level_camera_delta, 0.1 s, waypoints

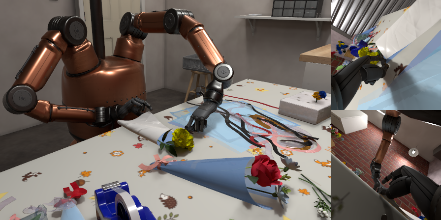R -58 374 979, 90 29 -32, 27 -96 -10, 5, tips 12 27 104, 13 52 105, 5 37 62, -8 34 55. L 109 395 824, -5 100 -7, 64 9 76, 0, tips 27 -65 80, 24 -92 102, 4 -34 54, -9 -32 49. Camera 1148, 0 35 94, 100 -1 0

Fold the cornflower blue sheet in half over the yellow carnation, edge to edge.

R498499502500499500499t500499500i499501500m500500498r500500500 L500500500500500500500t500500500i500501500m500500500r500500501
